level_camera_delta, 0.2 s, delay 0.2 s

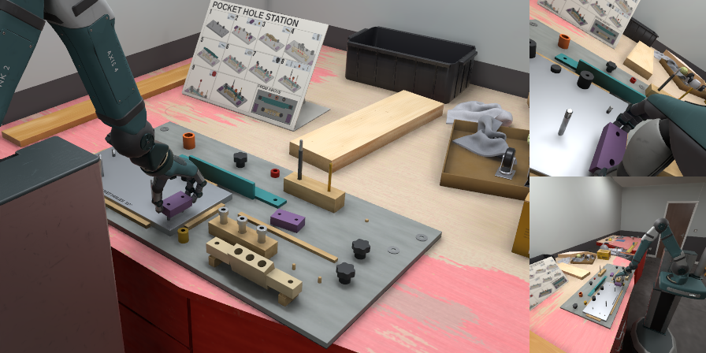R -176 712 1125, -13 98 12, 76 2 64, 60, tips 15 10 124, 23 84 125, 6 86 125. Base. Camera 779, 1 50 87, 100 -1 0

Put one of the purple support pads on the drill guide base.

R500510501501500499485t501521497i500492499m500488498 B500500500
